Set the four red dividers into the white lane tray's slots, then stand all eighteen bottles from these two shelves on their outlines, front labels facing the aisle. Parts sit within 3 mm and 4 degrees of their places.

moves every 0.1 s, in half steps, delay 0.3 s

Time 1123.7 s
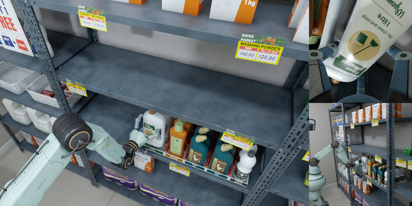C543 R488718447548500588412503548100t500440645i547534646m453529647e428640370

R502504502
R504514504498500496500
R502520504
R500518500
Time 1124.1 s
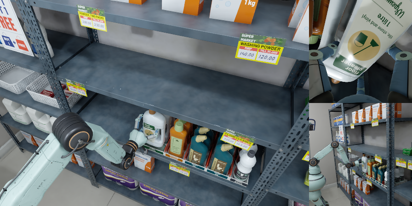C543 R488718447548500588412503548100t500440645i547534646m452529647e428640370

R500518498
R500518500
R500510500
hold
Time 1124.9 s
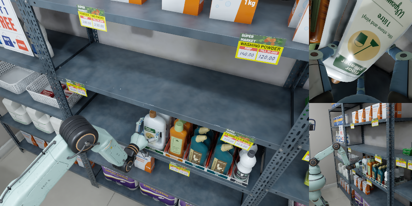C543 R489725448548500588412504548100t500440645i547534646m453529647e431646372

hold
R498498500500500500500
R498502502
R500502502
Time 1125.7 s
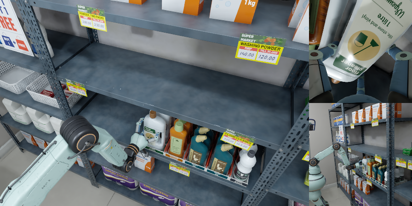C543 R489726449548500588412503548100t500440645i547534646m453529647e432647373

hold
hold
R500496500t500505501m501498500
R500498502t500503500i496493500m500499500
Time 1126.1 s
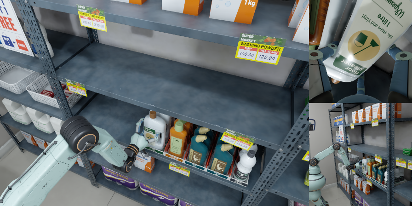C543 R489727448548500588412503548100t500440645i547534646m452529647e432648373

hold
R500500500i496495500
hold
R500502500t500507501
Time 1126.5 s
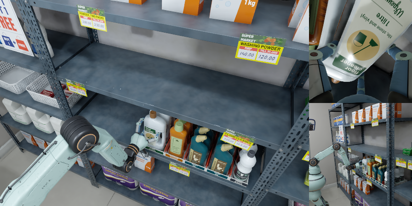C543 R489727449548500588412503548102t500437645i547533646m452530647e432648373

hold
hold
R498500500
hold
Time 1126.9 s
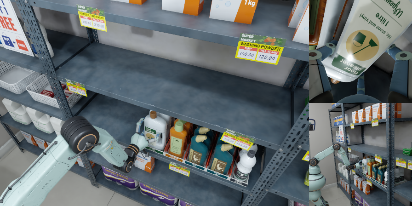C543 R489727449548499588412503548103t500436645i547533646m452530647e432648373

hold
Rt500501500i504502500m496502500
Rt500501500
Rt500501500i504502500m496502500
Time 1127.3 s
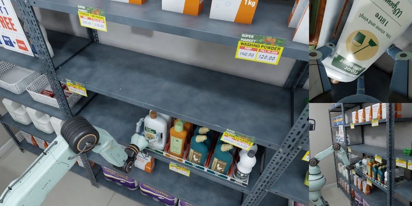C543 R489727448548500588412504548103t500435645i546533646m452530647e432648373

Rt500501500i504502499m496503499
R498502500500500502500i504502500m497502500
Ri503502500
Rm498501500
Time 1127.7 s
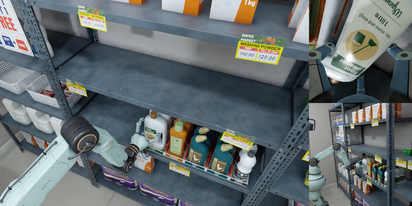C543 R489727448548500588412504548109t500434645i550535646m448532647e432648373

Ri501501500
Ri501501500m498501500
hold
Ri501501500
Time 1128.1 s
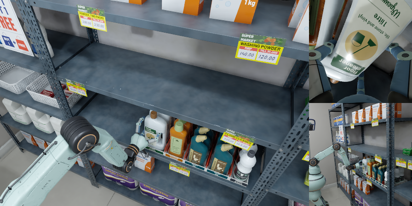C543 R489727448548500588412503548115t500433645i553537646m445534646e432648373

Ri501501500m499501500
Ri503501500m497501500
R498500502i503501500
Ri503501500m498501500
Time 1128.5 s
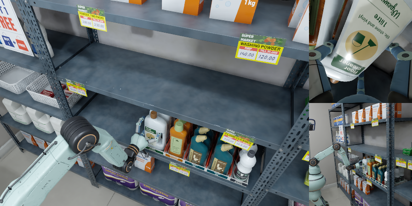C543 R489727448548500588412503548117t500433645i554538646m444535646e432648373

R496500502m499501500
hold
R496500502
hold
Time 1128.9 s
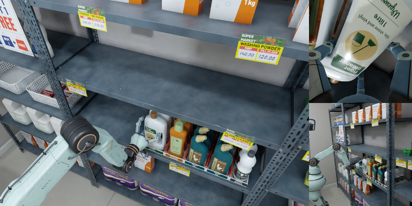C543 R489727449548500588412503548121t500433645i557539646m441536647e432648373

R496500500
hold
hold
hold
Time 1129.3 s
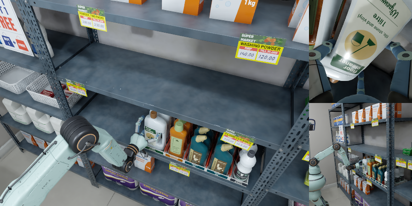C543 R489727449548500588412503548122t500432645i557539646m441536647e432648373

hold
hold
hold
hold
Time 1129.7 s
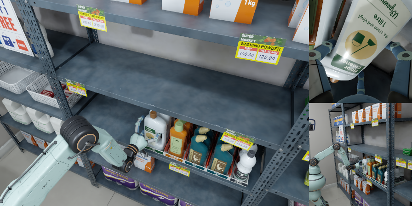C543 R488727449548500588412503548122t500432645i557539646m441536647e432648373

Ri496492501m506495501
hold
Ri495492501m506495501
Ri494495501m505496501
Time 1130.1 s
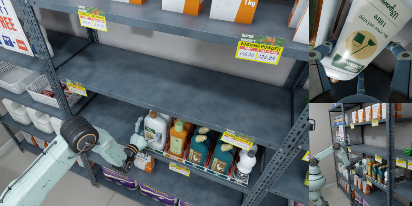C543 R488727449548500588412503548122t500432645i557539646m441536647e432648373

Ri494496501m504497500
Ri494495501
Ri494494500
Ri495493500m502499499
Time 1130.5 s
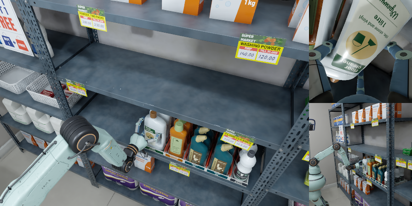C543 R488728449548500588412503548110t500432645i552531647m448530648e432648373

hold
Ri496492500m502499499
Rm502499500
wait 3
R500500502
R502502502
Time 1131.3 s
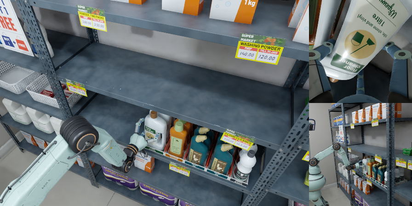C543 R488728449548500588412503548105t500430645i550528647m453527647e432648374

hold
hold
Rt500508502i496499500m506496500
Ri494499500
Ri493499500
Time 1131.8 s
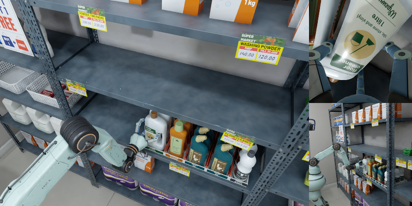C543 R488728449548500588412503548105t500430644i550527647m453527647e432648374

Rt500510502i493497500m505497500
Rt500511502i494495500m506496500
Ri496493500
hold
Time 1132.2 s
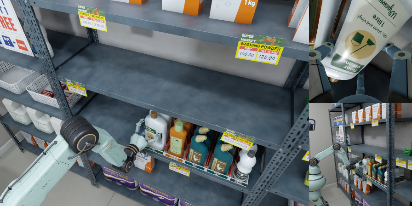C543 R489728449548500588412503548100t500431645i547529647m456526647e432648374

hold
hold
R498500500500498500500
R496500498500496500500
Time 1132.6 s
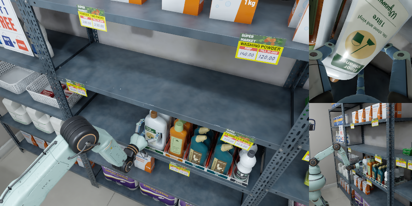C543 R489728449548500588412503548098t500432646i545529647m458526647e432648374

R496500498500494500500
R496500498500492500500
R496500496500492500500
R494500495500494500500
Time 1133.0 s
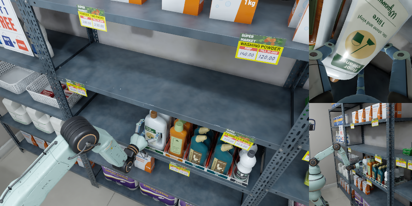C543 R488728449547500588412503547098t500431646i545529647m458526647e432648373

R496500496500494500500
R496502496500494500500
hold
R496500498500498500500
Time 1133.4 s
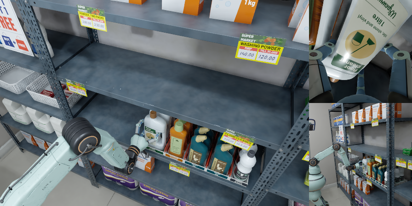C543 R488728448542500591409503542098t500431646i545528647m458526647e433648372

hold
hold
hold
hold
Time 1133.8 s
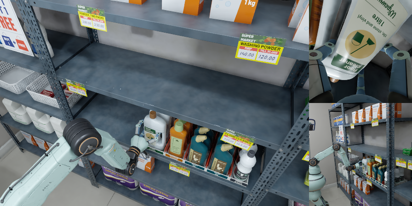C543 R487728447539499592408503539098t500431646i545528647m459526647e434649371

hold
hold
R496502500
hold
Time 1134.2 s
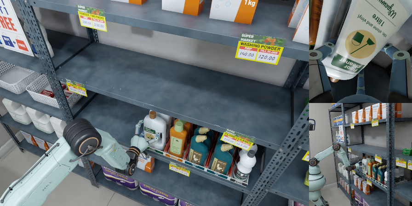C543 R487728447539499592408503539098t500431646i545528647m459526647e434649371

R496500500
R496500500
hold
hold
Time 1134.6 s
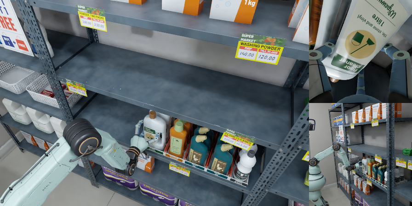C543 R487728447539499592408503539098t500431646i545528647m459526647e434649371

R500502502
hold
hold
R498500502
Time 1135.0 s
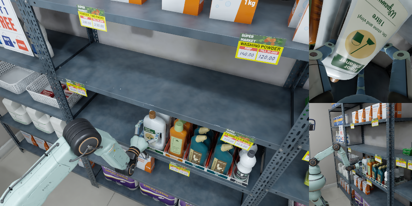C543 R487728447539499592408503539098t500431646i545528647m459526647e434648371

hold
hold
hold
hold
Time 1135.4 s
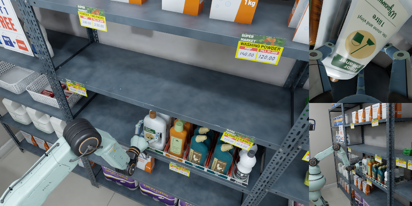C543 R487728447539499592408503539097t500431646i545528647m459526647e434649371

Rt500502500i501499500m500499500
R500500500
hold
Ri500499500
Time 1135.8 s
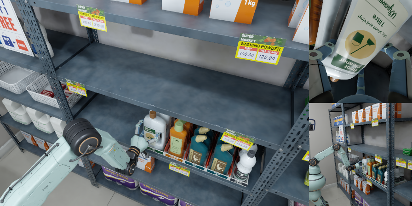C543 R487728448539499592408503539097t500431646i545528647m459526647e434648371

hold
Rt500502501i499499500
hold
hold
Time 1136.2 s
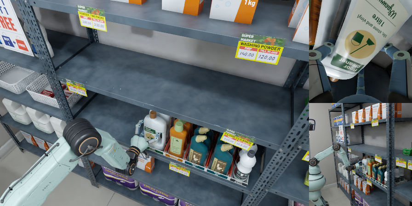C543 R487728448539499592408503539099t500430645i545529647m459526647e434649371

Rt500501500i502501500m498501500
hold
Rt500501500m498502500
Rt500501500i502501500m498502500
